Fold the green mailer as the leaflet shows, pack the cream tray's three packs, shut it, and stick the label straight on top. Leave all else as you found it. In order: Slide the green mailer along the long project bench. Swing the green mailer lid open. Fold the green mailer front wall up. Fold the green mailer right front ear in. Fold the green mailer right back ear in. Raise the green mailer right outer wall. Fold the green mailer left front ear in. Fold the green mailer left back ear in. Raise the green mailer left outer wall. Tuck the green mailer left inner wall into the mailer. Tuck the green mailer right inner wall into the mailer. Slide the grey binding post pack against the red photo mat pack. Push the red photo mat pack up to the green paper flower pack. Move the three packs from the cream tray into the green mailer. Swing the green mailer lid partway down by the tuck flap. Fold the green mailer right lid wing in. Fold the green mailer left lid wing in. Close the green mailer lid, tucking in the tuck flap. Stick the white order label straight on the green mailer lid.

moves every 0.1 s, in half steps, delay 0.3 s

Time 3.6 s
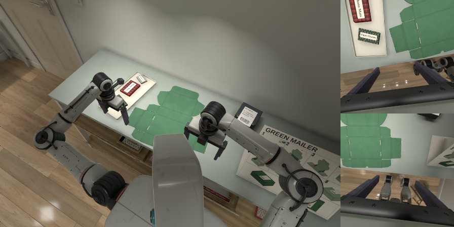C556 R538696336500600500586500449128e593640287 L436719392500600500586500449128e389677339

hold
R500496500 L500496500
R500486500e500486500 L500486500e500486500
R500472500e500472500 L500472500e500472500
R500462500e500462500 L500462500e500462500
R500454500e498458500 L500454500e502458502
R500452500e498458500 L500452500e502456502
R500458500e500460500 L500458500e500460500
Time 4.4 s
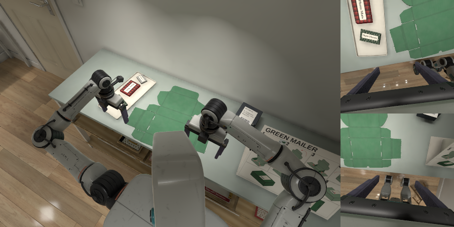C556 R538690336500600500586500449128e593635287 L436714392500600500586500449128e389671339

R500458500e500458500 L500458500e500460500
R500460500e500458500 L500460500e500458500
R500460500e500460500 L500460500e500458500
R500462500e500462500 L500462500e500460500
R500462500e500462500 L500462500e500462500
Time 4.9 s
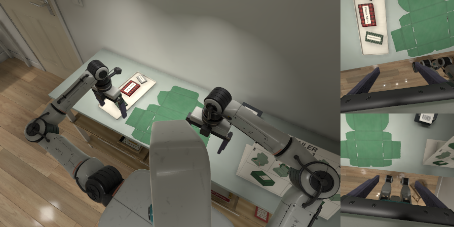C556 R538677336500600500586500449128e593623287 L436701392500600500586500449128e389659339

R500462500e500460500 L500462500e500462500
R500460500e500460500 L500460500e500460500
R500462500e500460500 L500462500e500462500
R500466500e502462500 L500464500e500462500
R500472500e504464502 L500474500e498464498
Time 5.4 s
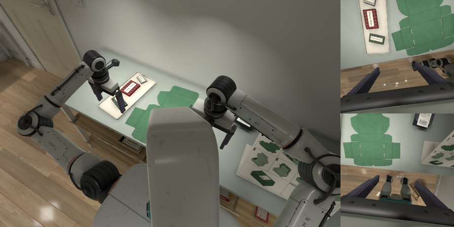C556 R538666336500600500586500449128e593612287 L436690392500600500586500448128e389648339

R500484500e502478502 L500486500e498478498
hold
L500498500
hold
hold
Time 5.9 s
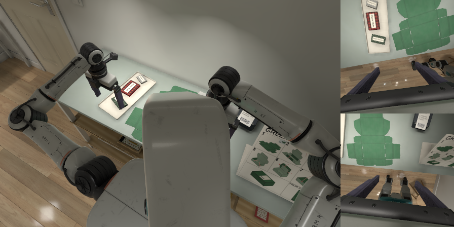C556 R538661336500600500586500449128e593605287 L436684392500600500586500449128e389641339

hold
B500500498
B498500492
B496500484
B495500476
L502500500 B493500468
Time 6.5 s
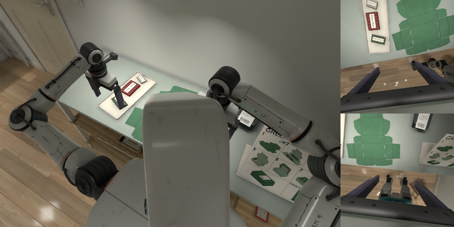C556 R538660336500600500585500448128e593605286 L437684392500600500585500448128e389641340

R502500500 B491500460
B490501453
L500498500 B489501447
B487501441
L502500500 B486501436
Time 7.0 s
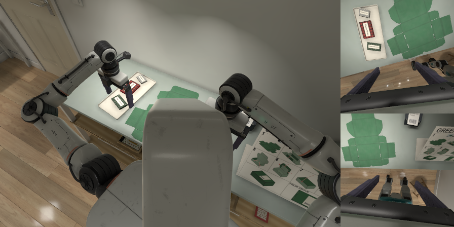C556 R546660327500600500579500438128e595605269 L452684395500600500579500438128e400641350

B485501431
B484501427
B484501424
R499500498 B483501422
B483501420
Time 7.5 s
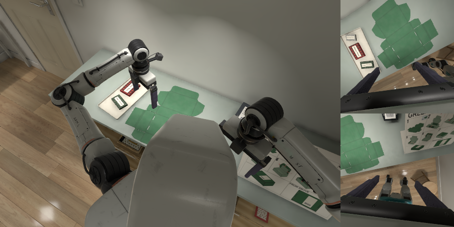C556 R558660307500600500561500421128e591605237 L484684396500600500561500421128e423641366

L500498500 B483501419
B483501420
B483501422
B483501424
B484501426
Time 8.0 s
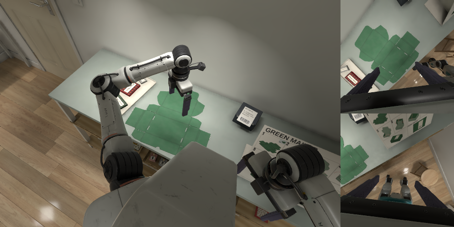C556 R566660278500600500534500406128e576605202 L523684386500600500534500406128e456640375

B485501430
B486501435
B487501440
B488501446
B490501453
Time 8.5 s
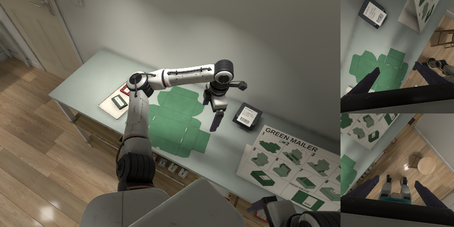C556 R565660251500600500506500400128e553605175 L554684366500600500506500400128e486640375

L499500502 B492500460
R502500501 B493500467
B494500474
R499500502 B496500482
L499500502 B498500491
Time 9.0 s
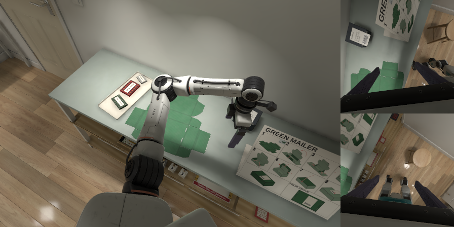C556 R560660234500600500487500401128e536605163 L570684349500600500487500401128e504641371

R501500503 L499502502 B497500500
B491500510
B481500521
L495498502 B471499531
B461499540
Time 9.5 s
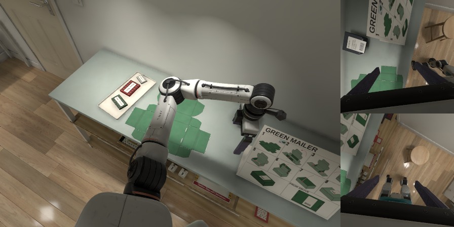C556 R558661231500600500483500401128e531605162 L572684345500600500483500401128e504641371

B453498548
L496498502 B447497555
B441497561
R499500502 B437497565
B435496567
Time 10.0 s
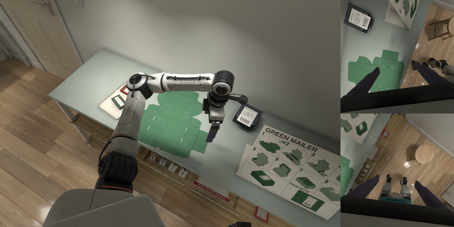C556 R538661247500600500498500400128e521605176 L535684362500600500498500400128e459642378

B434495569
B435495568
B437496566
B441497562
R502500499 B446497557
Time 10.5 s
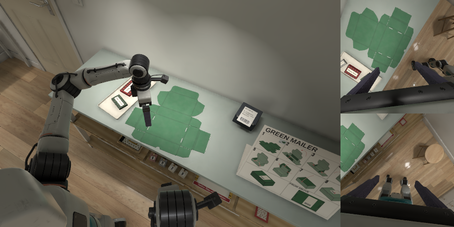C556 R497661267500600500524500403128e498605194 L465684378500600500524500403128e387642373

B453497550
B460498542
L504500500 B469499532
B479500523
R504502500 L504502500 B489500513
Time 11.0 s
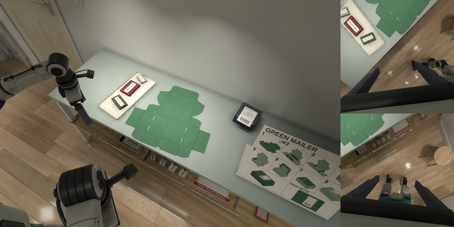C556 R459660275500600500545500411128e478605204 L403684376501600500545500410128e331642355

B499500507
B511500512
B524501525
B536502540
B545502553
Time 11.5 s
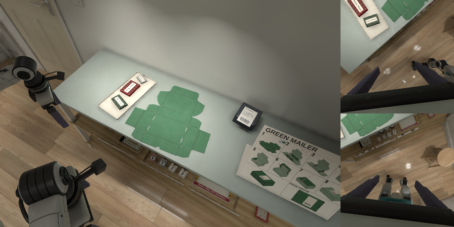C556 R449660276500600500551500414128e476605208 L387684373500600500551500414128e320641350

L499502503 B553503562
B558504567
R499500502 B561504569
B560504569
B556504565
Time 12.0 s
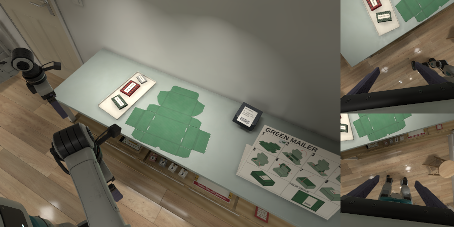C556 R458660307500600500568500427128e498605245 L376684389500600500568500427128e316642352

B550503558
B542502548
B531501536
L500498498 B518500522
R500498496 L500498498 B507500508
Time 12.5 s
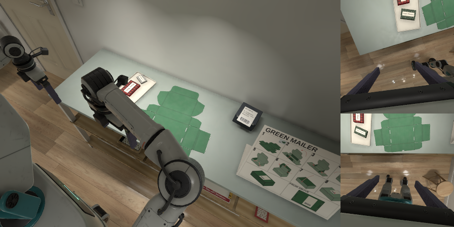C556 R459661341500600500582500443128e512605291 L362684402500600500582500443128e311642352

L502498498
hold
L500500500
hold
hold
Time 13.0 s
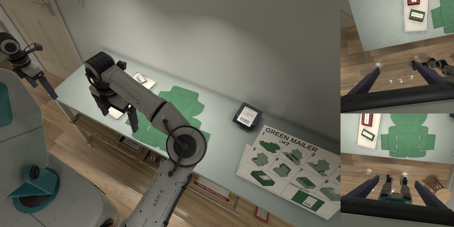C556 R459660348500600500585500448128e514605299 L358684405500600500585500448128e310641353

R498508506502506504460 L506502498498498500460
R483552539509534521460 L538514497492482497460
R469596574515564539460 L573528495486466493460
R464606580513574549500 L589534494485460491460
R459594567508570553460 L591532492485460491460
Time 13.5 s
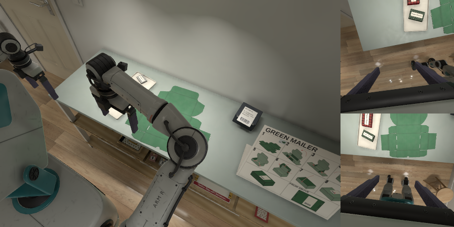C556 R457665352494600503579507439128e516608299 L362685404501600497588498453123e311639354

R454584555502566554471e542574495 L589530492485460491460e537480537
R455580547496564558500e539574491 L591532492483458491460e538492535
R455576537492562560500e537582487 L591534494483458489460e538492533
R456570525487560563500e533586484 L590532496485458489474
R457560515483558567500e529588480 L591530494485458491500
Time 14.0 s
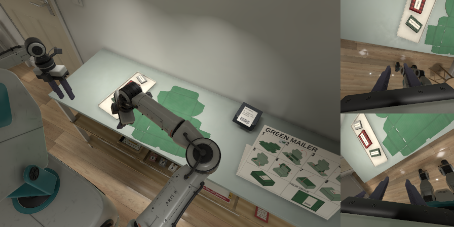C556 R446691370456586524513533406060e528629300 L386695402512598484599487491027e322632364

R459556507479554567500 L591530494485458491500
R464552497475550568500 L592530497485458489500
R467546488473548570500 L592530497485460489500
R473542480471544568500 L590530496483460489500
R484540475471540566500 L592530499485458489500
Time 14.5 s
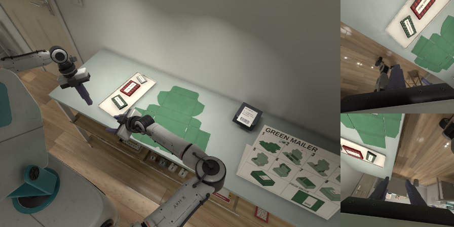C556 R434708373429556542450502413060e535653294 L412703401527593477593481533000e333630372

R496540472471542564500 L592530499485458491500e543508521
R506542468472542562500e495604423 L592530499485458491500e545506517
R520542469474540556500e490604411 L590530500485458489500e543510517
R532540468476538550500e490580413 L590530500485458489500e541518517
R541540463476538550500e488566411 L590530500485458491500e539530517
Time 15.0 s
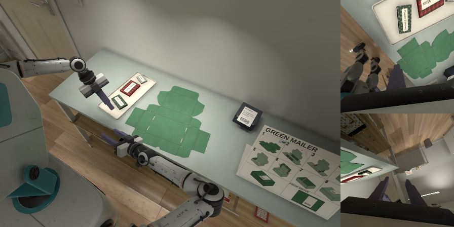C556 R431720366426523563438443446060e536679279 L437712400544587476571483568000e346632379

R555544456476542552500 L590530500485458491500
R596538451482548551500 L590528502485458491500
R636530449489556545500 L590528502485458489500
R652528449493558544500e506498408 L590530502485458489500
R654528451493558544500e501494426 L582528504485460491500
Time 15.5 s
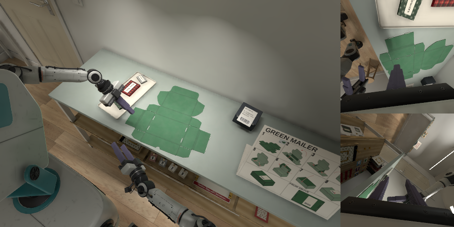C556 R451732354454506588465407487060e534696253 L465722400560579484534493594000e359638383

R646528454493556542500e498494438 L550516504492476495500
R625526459494548534500e497494452 L518504501498492498500
R572516475497530520500e498498476
R525506494e496502494
hold
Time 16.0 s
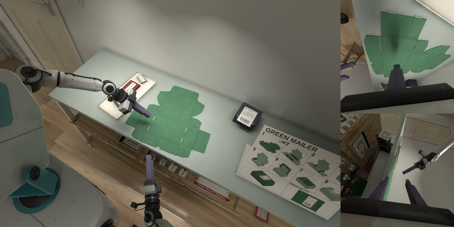C556 R487738341497503600497400503060e535694232 L479726400566575491512501599000e371641385

hold
hold
hold
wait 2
Le490510499
Le484528501
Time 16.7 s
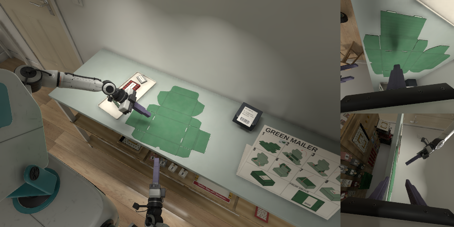C556 R490739340502503600500400503060e534694231 L479726400566574492512500599000e371641385

Re498500500 Le480538499
Le478542496
Le484544497
Le484544495
Le486546493
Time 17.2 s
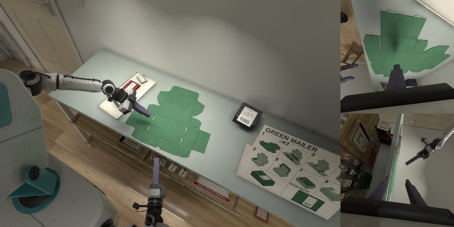C556 R490739340502503600500400503060e534694231 L479726400566574492512500599000e367649385

R500498500 Le491548491
Le491550489
Le493550487
Le495550486
Le499550484
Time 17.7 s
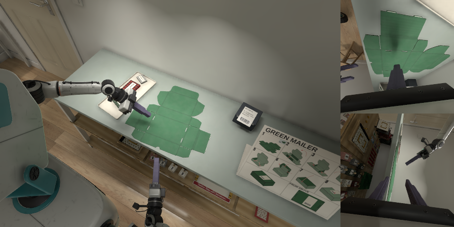C556 R490739340502503600500400503060e534694231 L479726400566574492512500599000e364662382

Le501552482
Le503552480
Le505542482
hold
hold
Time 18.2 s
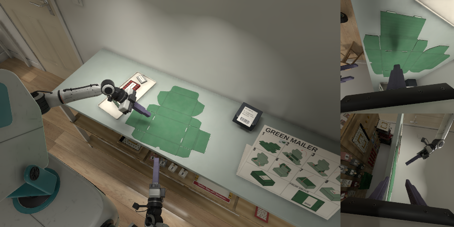C556 R490739340502504600500400504060e534694231 L479726400566574491512500599000e364676378

R500506502
R505540510
R510572525
R519564545
R528538564
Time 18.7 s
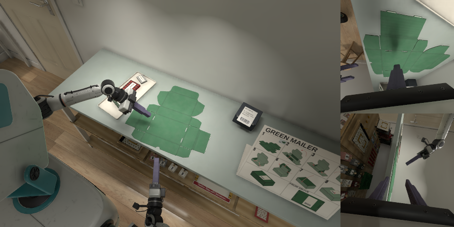C556 R490743341502503600500400503060e533696232 L479726400566574492512500599000e364678377

R533516573e496506550
R533504575e500500550
R531500574e499500548
R531500572
R531500570
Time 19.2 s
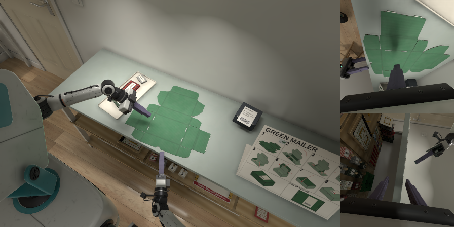C556 R497752358501503600500400503060e530701246 L479726400566574492512500599000e364678377

R528504562
R516512535
R503518510
R500514500 L500500500
R498508498
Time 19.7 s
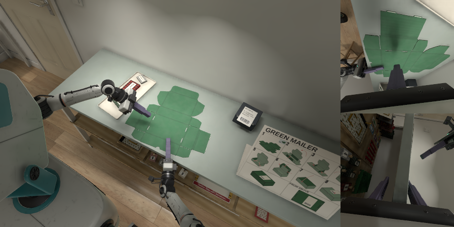C556 R504754375501503600500400503060e527701257 L479726400566574492512500599000e364678377

hold
hold
R486508473 L487512537497504484500
R473508450 L475524574496508470500
R468508442 L466528588494508466500
R468508442 L472524580494508466500
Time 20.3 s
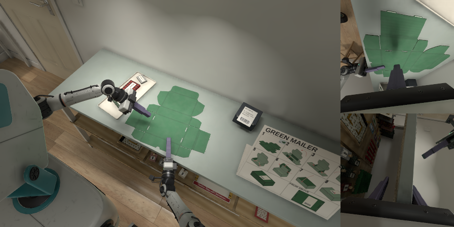C556 R504754375502502600500400502060e527702256 L479726401568573491513500599000e364680376

R470508444 L482516549498504478500
R470506444 L495506516
R472504448
R477504454e504496478
R486504473
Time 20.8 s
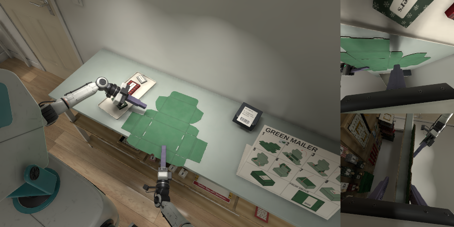C556 R497754361502503600500400503061e527703246 L472732419584552483519501598000e368686373

R495502490
R498494498
R500484500
R502484502
hold
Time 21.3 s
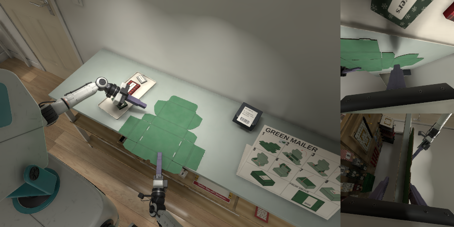C556 R493754354502503600500400503060e528702243 L472732419583553484519501598000e368686373

hold
hold
R514502529500510500500
R526506554500518500500
R519512539500512500500
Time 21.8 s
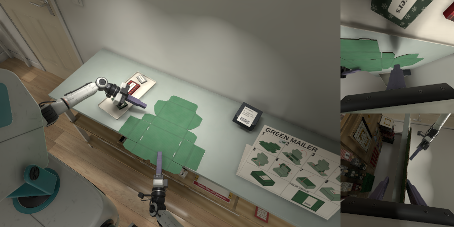C556 R493752354502504600500400504060e529701243 L472732419583553484519500598000e368686373

R507518511
R500514498
R496506494
R486506475
R475506454
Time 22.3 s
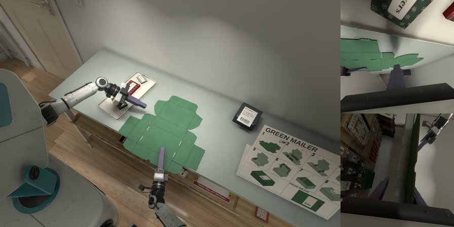C556 R497754362510503599500400503060e524705248 L472732419583553484519500598000e368686373

R472504448
R475504454498500500500
R486504473
R495498490
R500474500502500500500
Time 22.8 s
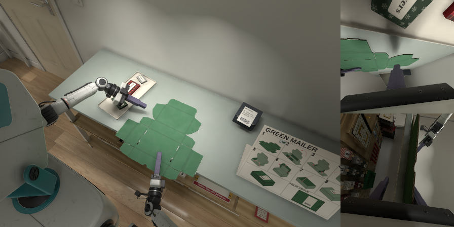C556 R492754352511503599500400503060e524706242 L472732419583553484519500598000e368686373

R502450504506500498500e518484497
R502462504
hold
R500498502
hold
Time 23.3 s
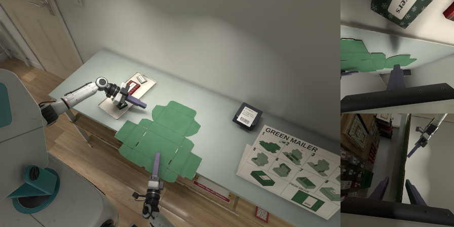C556 R491747352511500599500400500060e526703241 L472732419583553484519500598000e368686373

R500500500502500500460
R500500500500500500460
R500500500500500500460
R500500500
R500500500500500500461
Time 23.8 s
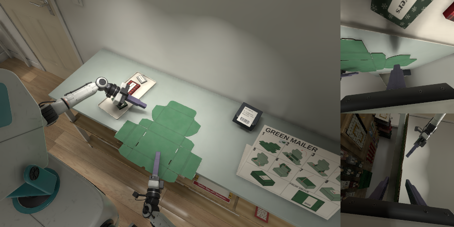C556 R491747352510500599500400500060e526703241 L472732419583553484519500598000e368686373

hold
hold
hold
hold
hold
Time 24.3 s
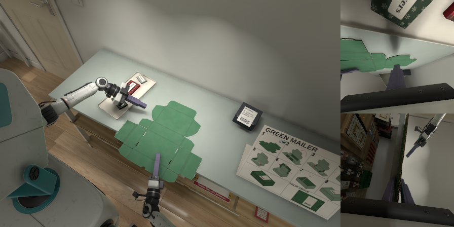C556 R491747352511500599500400500003e526703241 L472732419583553484519500598000e368686373

R502500498
R519500491500498500500
R533500484500496500500
R525500490
hold
hold
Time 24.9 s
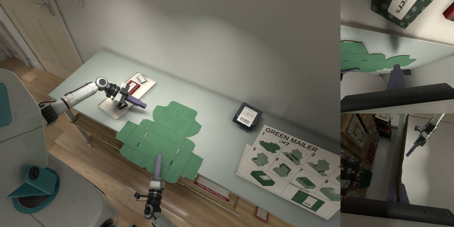C556 R496747350508500600500400500003e529701239 L472732419583553484519500598000e368686373

R502502500508500495500 L504512498
R504502500519500491500 L508524497
R504502500521502489500 L510530495
R502502498521502489500 L508530495
R502502498521500487500 L510528495
